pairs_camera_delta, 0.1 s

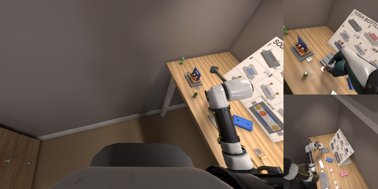R 384 -14 635, -9 36 93, 80 -53 29, 0, tips 15 37 124, 16 57 126, 7 44 71, -10 40 63, -22 39 56. Base. Camera 615, 0 -55 -83

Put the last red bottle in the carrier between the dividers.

position x=+23 y=-49 z=-6 rotation rx=+0.5 ry=-8.8 rz=-10.4 thumb thumb_x=+0 thumb_y=+3 thumb_z=+0 index index_x=+0 index_y=-3 index_z=-1 middle middle_x=+0 middle_y=+0 middle_z=+0 ring ring_x=+0 ring_y=+0 ring_z=+0 little little_x=+0 little_y=+0 little_z=+0 | base forward=+0 left=+0 turn_left=+0.0
